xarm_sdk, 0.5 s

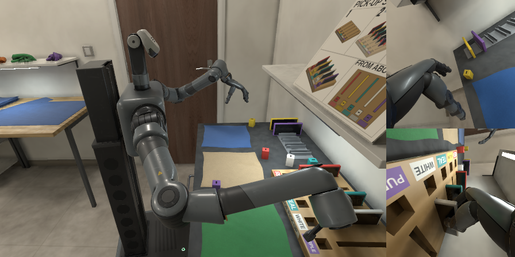R 616 -509 860, 73 -11 -68, 16 99 1, 8, tips 17 32 124, 24 57 125, 6 56 125, -14 43 57. L 549 258 952, 0 0 -100, -100 0 0, 96, tips 17 13 122, 29 -106 123, 6 -107 125, -18 -107 121. Base. Camera 140 -881 1379, 11 89 -45, 99 -15 -5
right.set_servo_cartesian([616.3, -509.3, 859.8, 178.9, 47.5, 170.0])
right.set_gripper_position(74)
right.move_thumb(17.0, 31.6, 123.7)
right.move_index(24.3, 56.7, 125.3)
right.move_middle(5.6, 56.4, 124.6)
right.move_ring(-13.5, 42.7, 56.7)
left.set_servo_cartesian([548.6, 257.9, 952.0, 180.0, 0.0, -90.0])
left.set_gripper_position(850)
left.move_thumb(16.9, 12.6, 122.0)
left.move_index(29.1, -106.0, 123.5)
left.move_middle(5.6, -106.9, 124.6)
left.move_ring(-18.0, -107.0, 121.0)
base.move(0.0, 0.0, 0.0)

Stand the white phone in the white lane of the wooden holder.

right.set_servo_cartesian([616.2, -509.5, 859.4, 178.9, 47.5, 170.0])
right.set_gripper_position(273)
right.move_thumb(16.8, 19.5, 123.7)
right.move_index(25.5, 71.7, 125.3)
right.move_middle(5.6, 71.4, 124.6)
right.move_ring(-13.5, 41.7, 61.7)
left.set_servo_cartesian([548.6, 257.8, 951.9, 180.0, 0.0, -90.0])
